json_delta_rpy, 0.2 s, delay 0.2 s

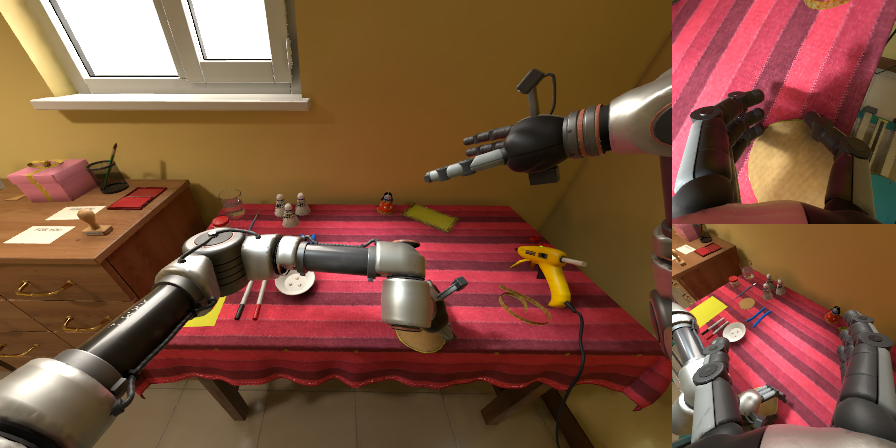R 542 -213 361, 65 57 -50, 68 -74 5, 126, tips 0 -75 145, 23 74 147, 0 74 147, -23 74 147. L 459 -238 25, 42 -55 -72, -90 -37 -23, 46, tips 0 33 145, 23 -30 146, 0 -30 146, -23 -31 147. Base. Camera 137 1 520, 80 1 -60, 1 -100 0

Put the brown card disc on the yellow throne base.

{"left": {"position": {"x": -7.4, "y": 9.6, "z": 0.8}, "rotation": {"roll": 0.5, "pitch": -0.2, "yaw": 2.3}, "grip": 0.38}}
